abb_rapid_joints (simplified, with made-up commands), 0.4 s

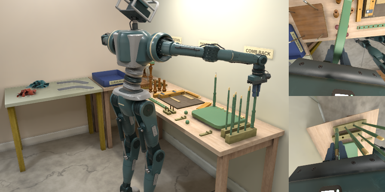R joints 77 83 -89 56 -84 80 78, 362 -685 270, 0 1 -100, -96 27 0, 13. L joints 84 74 -81 85 89 -93 -23, 454 485 345, 1 -1 -100, -56 -83 0, 19. Torso joints 498. Base. Camera -1103 -1348 765, 63 71 -31, 74 -67 -3
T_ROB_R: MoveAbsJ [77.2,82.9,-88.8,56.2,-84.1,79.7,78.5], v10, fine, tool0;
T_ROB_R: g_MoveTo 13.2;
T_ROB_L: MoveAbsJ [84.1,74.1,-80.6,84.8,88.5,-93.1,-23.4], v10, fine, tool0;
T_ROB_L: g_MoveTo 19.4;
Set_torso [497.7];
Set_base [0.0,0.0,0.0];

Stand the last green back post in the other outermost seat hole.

T_ROB_R: MoveAbsJ [86.2,79.7,-86.5,55.0,-89.7,89.4,81.1], v200, fine, tool0;
T_ROB_R: g_MoveTo 0.1;
T_ROB_L: MoveAbsJ [82.5,73.9,-79.2,84.6,88.0,-93.0,-23.4], v20, fine, tool0;
T_ROB_L: g_MoveTo 0.1;
Set_torso [501.2];
